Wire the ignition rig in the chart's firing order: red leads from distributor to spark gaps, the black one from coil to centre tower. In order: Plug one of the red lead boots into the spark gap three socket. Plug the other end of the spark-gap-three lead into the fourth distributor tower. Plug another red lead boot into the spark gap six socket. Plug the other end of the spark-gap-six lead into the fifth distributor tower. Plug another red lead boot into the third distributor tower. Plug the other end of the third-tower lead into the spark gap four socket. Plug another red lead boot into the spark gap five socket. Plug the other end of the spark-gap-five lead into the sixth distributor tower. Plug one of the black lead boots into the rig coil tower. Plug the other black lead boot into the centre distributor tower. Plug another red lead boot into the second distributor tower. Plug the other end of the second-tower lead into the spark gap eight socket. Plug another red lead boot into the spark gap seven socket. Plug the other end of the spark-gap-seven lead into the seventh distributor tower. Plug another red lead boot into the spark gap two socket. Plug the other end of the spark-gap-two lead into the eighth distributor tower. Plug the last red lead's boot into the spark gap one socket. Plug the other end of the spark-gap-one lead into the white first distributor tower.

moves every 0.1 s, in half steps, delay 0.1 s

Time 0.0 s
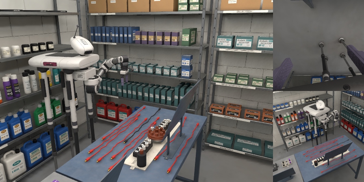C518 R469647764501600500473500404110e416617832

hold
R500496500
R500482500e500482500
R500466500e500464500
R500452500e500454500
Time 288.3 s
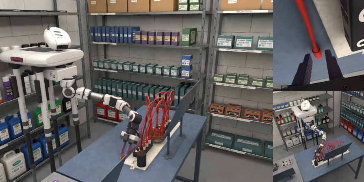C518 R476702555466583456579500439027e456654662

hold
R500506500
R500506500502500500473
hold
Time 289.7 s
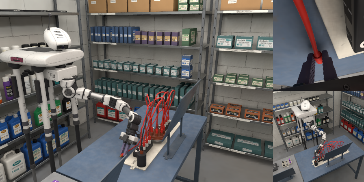C518 R475699555466584457579500439015e457650664

R488408548514514482500
R484410556518516480500e510426530
R482410562520518478500e508416526
R482408564520520478500e502418526
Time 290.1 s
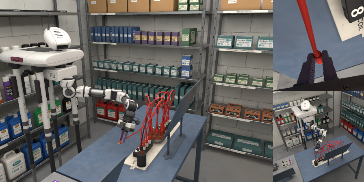C518 R473682564473590467573497432015e458640668

R484408564520520478500e498420526
R484410562520518478500e494420524
R484410562520518478500e490420522
R488410562520520476500
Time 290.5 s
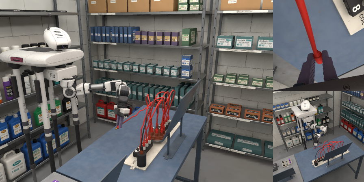C518 R469662577486598483563496422015e458622674

R494420562520520474500
R500430558518520474500
R508444554516520472500
R514454548514522472500e480448528
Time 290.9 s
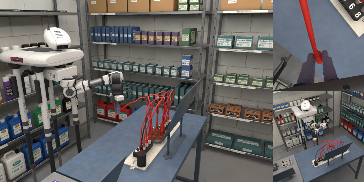C518 R467645590503600498550497413015e455608679

R520466546512522472500e480456532
R524474542510522470500e482468534
R528482538510522470500e486482536
R530488534510522470500e486486536
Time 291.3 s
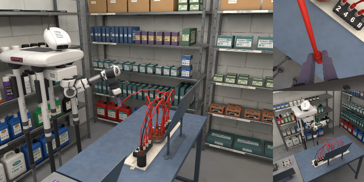C518 R471637600525597505534496406015e451599686

R534496532508522470500e486492540
R536502532506524470500e486498546
R540508530504524472500e486504550
R542512528504524472500
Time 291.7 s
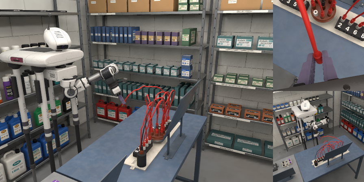C518 R478635608546588505517496402015e448597695

R544518526504526472500
R546526526502528474500
R552536524500528476500
R556544520498530476500e482546564
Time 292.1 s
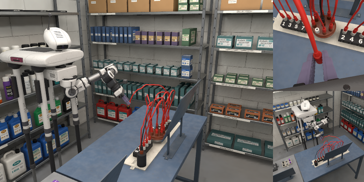C518 R487639614563577497497498400015e444601706

R558554518496532478500e480556564
R558560516494532480500e478564564
R564566514494532480500e478570556
R568570508494532482500e480572546
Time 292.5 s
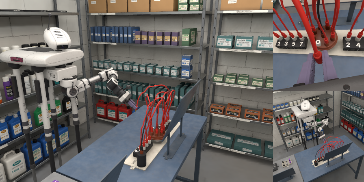C518 R500650618573566480474498403015e440613719

R576568499494526486500
R580564487496520488500
R576556475
R566544470500504498500e530530460
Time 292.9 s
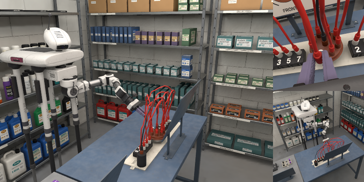C518 R515664618574556463456500410015e439627724

R546538474
R530532484
R514522492
hold
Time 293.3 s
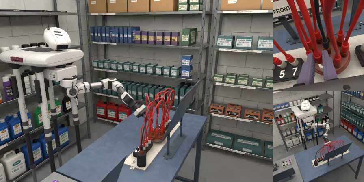C518 R526674613574556462454501411015e444634717

hold
hold
hold
hold
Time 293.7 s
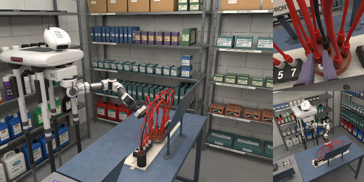C518 R526674613574556462454500411015e444634717

R498506502496500492500e494514508
R494510502492500486500
R496512500
R498512498
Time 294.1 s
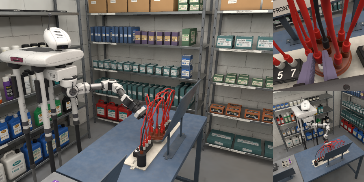C518 R526675613577550461454500411015e442639719

R498512502
R496508502
R500504500
R504504498
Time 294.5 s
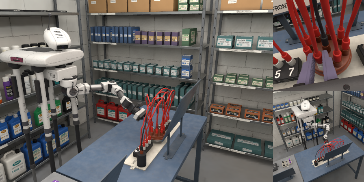C518 R525677613577550460454500411015e442640719

R502506498
R498508500
hold
hold
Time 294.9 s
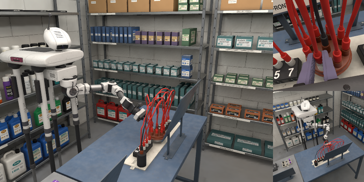C518 R526678613577549460454500411015e442642718

hold
R498514502500500498500
R498524502
R500526500502500504500
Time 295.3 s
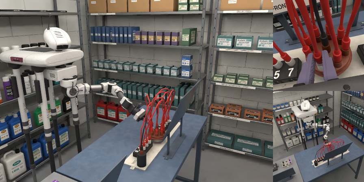C518 R526678613578548460454501411015e442643719

R500526500504500510500
R502526500506500514500
R502524500508500514500e512470488
R502522500508500514500e514466484
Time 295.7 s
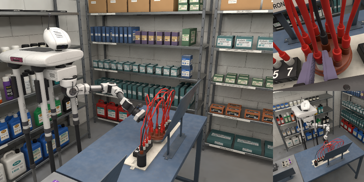C518 R526680613576551460454500411015e443641718

R502514500508498512500
R500508500504498508500
R500502500502500502500
R498498502498500498500
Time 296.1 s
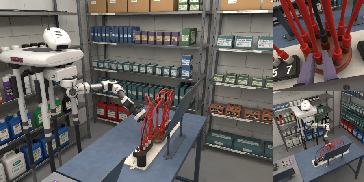C518 R526681613574555462454501411015e444638717

R498494502498500496500
R498492502
hold
hold
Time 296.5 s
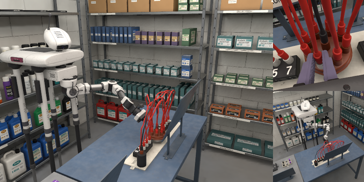C518 R526681613575554462454501411015e443639717

hold
hold
hold
hold
